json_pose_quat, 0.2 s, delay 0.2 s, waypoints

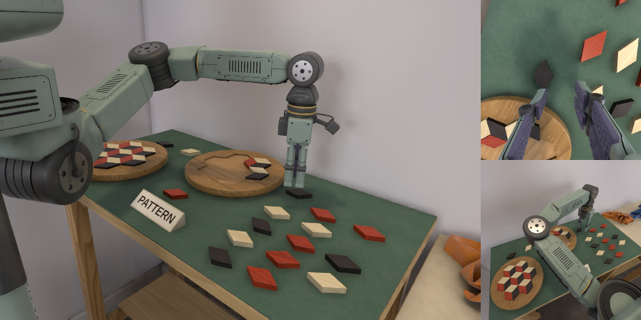R 678 -223 933, 0 1 -100, -89 -46 0, 42. Base. Camera 21 -563 1270, 73 56 -38, 62 -79 3
{"arm": {"position": [0.678, -0.223, 0.933], "rotation": [0.004, -0.855, 0.518, 0.002], "gripper": 0.042}, "base": [0.000, 0.000, 0.000]}

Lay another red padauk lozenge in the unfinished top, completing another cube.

{"arm": {"position": [0.672, -0.329, 0.933], "rotation": [0.002, -0.858, 0.514, 0.000]}}
